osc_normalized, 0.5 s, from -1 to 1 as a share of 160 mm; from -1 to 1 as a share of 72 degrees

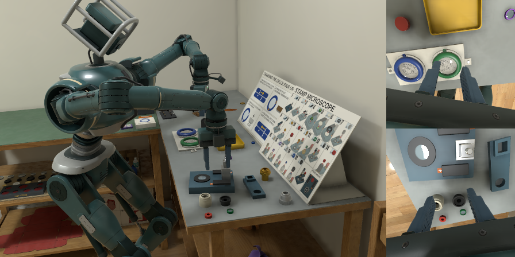R 518 -148 108, 0 0 -100, 89 46 0, 55. L 339 243 153, 1 0 -100, 16 -99 0, 35. Base. Camera 841 -1179 616, -34 88 -33, 94 34 -5

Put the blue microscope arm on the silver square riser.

[0.394, 0.311, -0.228, -0.001, -0.001, 0.000, 0.01, 0.000, 0.000, 0.000, 0.000, 0.000, 0.000, 0.37, 0.000, 0.000, 0.000]
